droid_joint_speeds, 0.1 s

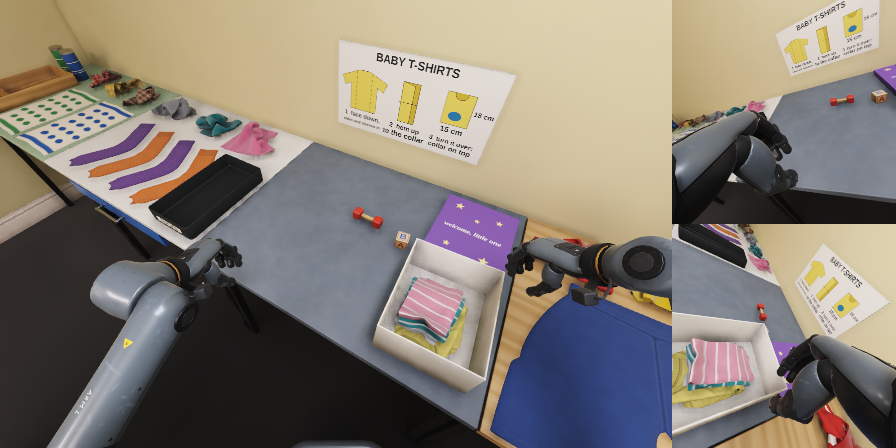R joints -17 35 29 118 -123 78 156, 425 -374 244, 0 -1 -100, 97 26 0, 30, tips 17 24 123, 26 70 125, 6 70 124, -15 70 121. L joints -19 29 -10 135 20 -59 28, 463 226 213, 16 -26 -95, -99 1 -17, 24, tips 17 -27 123, 25 -67 125, 6 -67 124, -14 -67 121. Torso joints 776. Base. Head 0 49. Camera 129 0 748, 66 0 -75, 0 -100 0

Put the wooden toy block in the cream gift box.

[0.00, 0.00, 0.00, 0.00, -0.01, 0.00, 0.01, 0.69, 0.000, 0.000, 0.000, 0.000, 0.000, 0.000, 0.000, 0.000, 0.000, 0.000, 0.000, 0.000, 0.00, 0.00, 0.01, 0.00, 0.01, 0.00, 0.00, 0.75, 0.000, 0.000, 0.000, 0.000, 0.000, 0.000, 0.000, 0.000, 0.000, 0.000, 0.000, 0.000, 0.000, 0.000, 0.000, -0.60, 0.00, 0.00]
